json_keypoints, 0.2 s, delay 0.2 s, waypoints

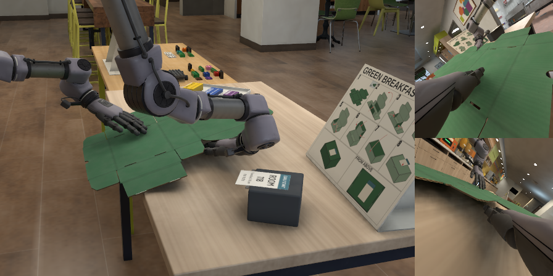R 426 -160 774, 4 25 -97, 17 95 25, 29, tips 55 104 74, 30 143 97, 5 153 102, -20 144 97, -44 121 87. L 304 209 788, 10 -18 -98, -49 85 -21, 30, tips 55 -104 74, 30 -143 97, 5 -154 102, -20 -145 97, -44 -122 85. Base. Camera -426 -1067 1345, 62 70 -35, 76 -66 1
{"right": {"points": [420.9, -189.8, 889.7, 422.1, -183.5, 767.3, 430.4, -136.5, 779.8], "thumb": [55.2, 104.0, 74.1], "index": [30.3, 143.3, 96.6], "middle": [5.0, 153.2, 101.9], "ring": [-20.1, 144.4, 97.3], "little": [-44.0, 120.9, 87.1]}, "left": {"points": [292.4, 230.1, 905.1, 292.3, 229.6, 782.6, 316.5, 187.5, 792.8], "thumb": [55.1, -103.9, 74.2], "index": [30.3, -143.4, 97.1], "middle": [5.0, -153.7, 101.5], "ring": [-20.1, -144.7, 97.5], "little": [-44.3, -122.2, 85.0]}, "base": [0.0, 0.0, 0.000]}

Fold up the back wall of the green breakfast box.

{"right": {"points": [420.8, -190.0, 889.7, 421.8, -183.6, 767.3, 430.1, -136.6, 779.8], "index": [30.2, 143.3, 96.6], "middle": [5.0, 153.4, 101.8], "ring": [-19.6, 144.5, 97.2], "little": [-44.9, 122.4, 84.7]}, "left": {"points": [291.1, 232.1, 870.8, 293.4, 227.5, 748.4, 317.2, 186.2, 760.3], "index": [30.0, -141.8, 98.3], "middle": [5.0, -152.9, 102.8], "ring": [-20.0, -143.6, 98.3], "little": [-44.5, -122.1, 85.0]}, "base": [0.2, 0.0, 0.000]}
